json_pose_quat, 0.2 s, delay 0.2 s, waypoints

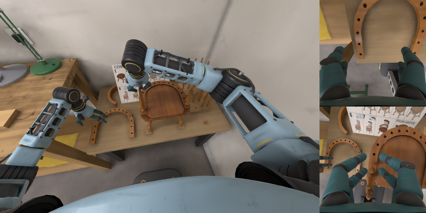R 522 38 351, 43 8 -90, 19 -98 0, 24, tips 19 -20 131, 19 20 131, -19 20 131, -19 -20 131. L 474 333 160, 0 0 -100, 0 -100 0, 112, tips 19 66 131, 19 -66 131, -19 -66 131, -19 66 131. Base. Head -8 54. Camera 126 -9 717, 58 -8 -81, -14 -99 0
{"right": {"position": [0.522, 0.038, 0.351], "rotation": [0.021, -0.970, -0.093, -0.224], "gripper": 0.024, "thumb": [0.019, -0.020, 0.131], "index": [0.019, 0.020, 0.131], "middle": [-0.019, 0.020, 0.131], "ring": [-0.019, -0.020, 0.131]}, "left": {"position": [0.474, 0.333, 0.160], "rotation": [0.001, 1.000, 0.000, -0.001], "gripper": 0.112, "thumb": [0.019, 0.066, 0.131], "index": [0.019, -0.066, 0.131], "middle": [-0.019, -0.066, 0.131], "ring": [-0.019, 0.066, 0.131]}, "base": [0.000, 0.000, 0.000], "head": [-0.139, 0.948]}

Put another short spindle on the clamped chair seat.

{"right": {"position": [0.537, -0.065, 0.371], "rotation": [0.020, -0.970, -0.093, -0.224], "index": [0.019, 0.021, 0.131], "middle": [-0.019, 0.021, 0.130]}, "left": {"position": [0.475, 0.333, 0.160], "rotation": [0.000, 1.000, 0.000, -0.001]}, "head": [-0.131, 0.950]}
